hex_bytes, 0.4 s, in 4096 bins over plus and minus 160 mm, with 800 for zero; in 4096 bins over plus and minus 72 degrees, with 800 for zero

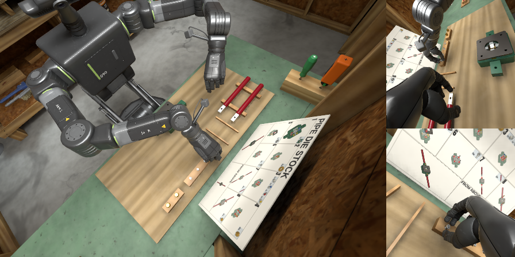R 1 696 205, 3 100 -3, 77 -4 -64, 15, tips 15 32 125, 24 62 125, 6 62 125, -10 40 66, -21 39 59. L 8 612 462, 0 100 0, 17 0 99, 19, tips 15 -23 124, 15 -71 126, 6 -43 74, -10 -40 66, -22 -39 60. Base. Camera 742, -9 91 40, 99 10 0

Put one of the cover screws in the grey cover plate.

800800800800800800E987FF84D7FD7FC7C57FB8027BE7FE800800800800800800800800800800800800CCD800800800800800800800800800800800800800800800800800800
